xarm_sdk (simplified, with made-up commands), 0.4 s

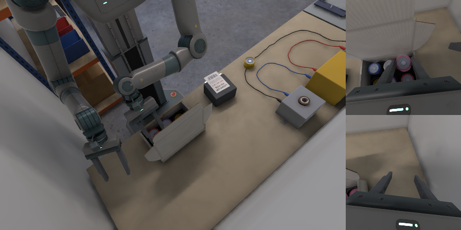R 466 -397 112, 52 -21 -83, -38 -93 0, 80. L 448 -174 118, 59 0 -81, -1 -100 0, 55. Base. Camera 818 -243 908, -45 19 -87, 60 79 -14
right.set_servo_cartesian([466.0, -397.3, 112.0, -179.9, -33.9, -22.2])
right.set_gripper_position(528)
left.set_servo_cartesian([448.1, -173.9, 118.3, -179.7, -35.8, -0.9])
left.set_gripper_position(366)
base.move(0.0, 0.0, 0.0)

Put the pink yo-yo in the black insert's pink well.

right.set_servo_cartesian([466.1, -396.5, 112.2, -179.9, -33.9, -22.1])
left.set_servo_cartesian([447.8, -177.7, 114.8, -179.5, -35.8, -0.3])
left.set_gripper_position(328)
base.move(0.0, 0.2, 0.0)
